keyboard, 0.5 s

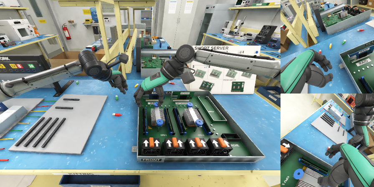R 38 301 319, 0 100 -1, -100 0 5, 65, tips 15 6 125, 24 87 125, 6 87 126, -10 40 66, -21 39 59. L -80 306 419, 33 94 1, 3 0 -100, 10, tips 15 -34 124, 24 -59 125, 6 -60 125, -10 -40 66, -21 -40 59. Base. Camera 432, 0 62 79, 100 0 0

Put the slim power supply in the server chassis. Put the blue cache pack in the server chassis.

L> x1 B -4 124 -0.2
